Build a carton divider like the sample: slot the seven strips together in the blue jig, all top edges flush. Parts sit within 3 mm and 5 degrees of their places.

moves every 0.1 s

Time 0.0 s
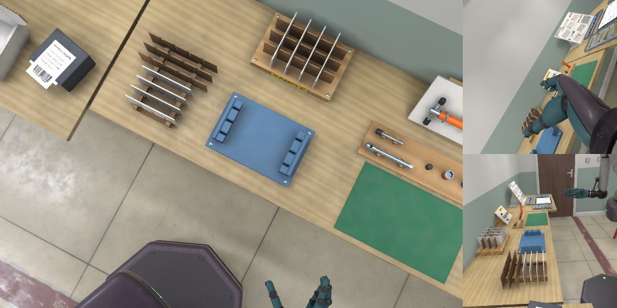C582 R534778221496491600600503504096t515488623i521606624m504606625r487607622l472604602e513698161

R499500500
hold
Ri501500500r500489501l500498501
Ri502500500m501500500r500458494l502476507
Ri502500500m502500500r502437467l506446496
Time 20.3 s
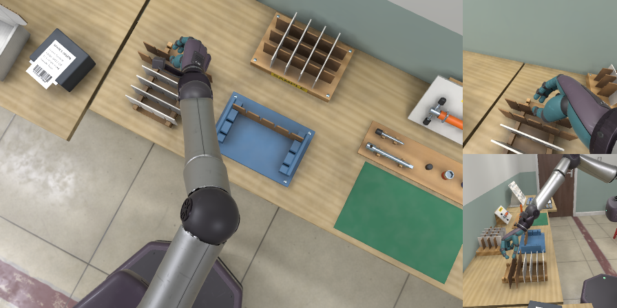C582 R464821362449582526546500589014t515532625i524561626m507561625r491541566l479539560e491725254

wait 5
R500499498
hold
hold
R501505498
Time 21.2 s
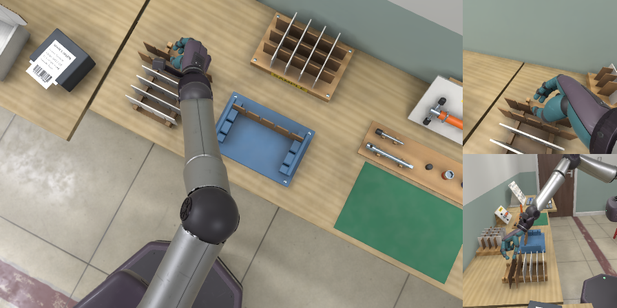C582 R464822362449582526546500589014t515532625i524561626m507561625r491541566l479539560e490725255

R501511499
R501516499500501500500
R500516499
R499515499
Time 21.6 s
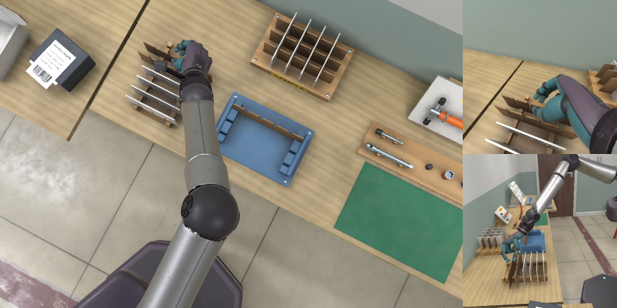C582 R464826362450582526547500588014t515532625i524561626m507561625r491541566l479539560e490728256

R500513499
R500509498
R500505498
hold
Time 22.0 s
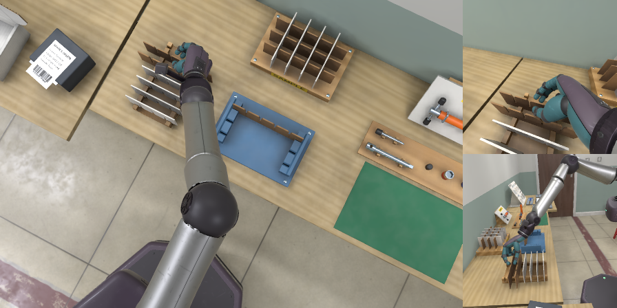C582 R464830362450582527547500588014t515532625i524561626m507561625r491541566l479539560e490731257

hold
Rr499499500
hold
Rt500507499i500494499m500495500
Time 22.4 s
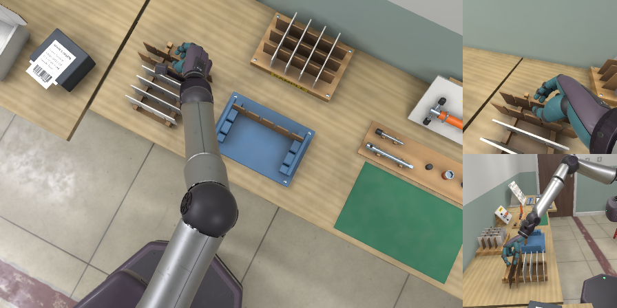C582 R464830362450582527547500588014t515532625i524561626m507561625r490540566l479539560e490731257

hold
Rt500506500i500494500m500495500
Rt500499500i500496500m500495500
Ri500496500m500495500
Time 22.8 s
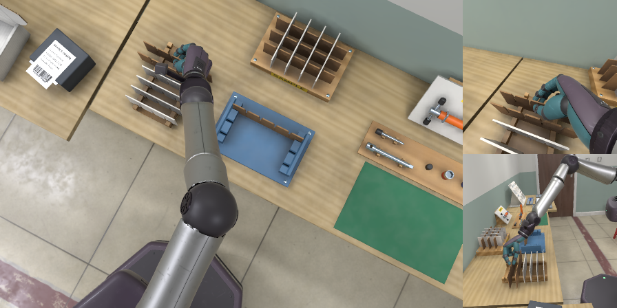C582 R464830362450582526547500588002t515537625i524554625m507554625r490540566l479539560e490731257

Rt500502500i499499500m499500500
Rt501506499i499499499m499500499r500501499l500500498
Rr500501498
R500495499i500498499r500500497l500500497
